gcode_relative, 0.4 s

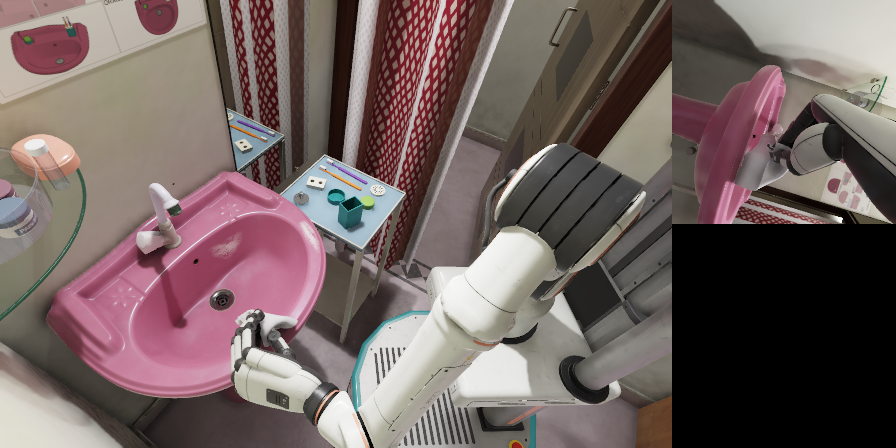R 564 60 872, 18 -92 -34, 98 16 9, 0, tips 21 54 177, 26 73 179, 5 69 176, -18 69 173, -39 72 155. Base. Camera 478 379 1572, -8 -65 -75, -100 4 7

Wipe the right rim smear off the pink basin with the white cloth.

G91 G1 X-3.9 Y-54.3 Z-0.8 A9.8 B0.4 C-21.6 S0.3
